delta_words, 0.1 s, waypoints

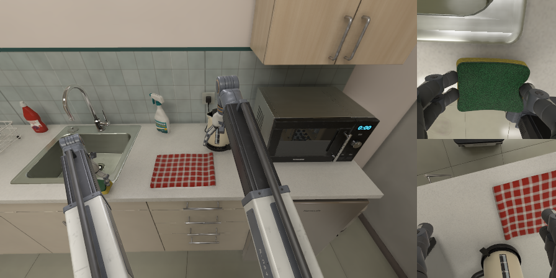R 61 489 571, 0 100 0, -99 0 16, 126, tips 0 -75 146, 12 74 147, -12 74 147. L -520 703 530, 0 100 0, 100 0 0, 73, tips 0 49 145, 12 -41 147, -12 -41 147. Camera 763, 0 63 77, 100 0 0

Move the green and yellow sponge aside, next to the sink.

R right 0 L left 14 down 9 near 1 tipaway 0 close 16t500497500i500502500m500502500
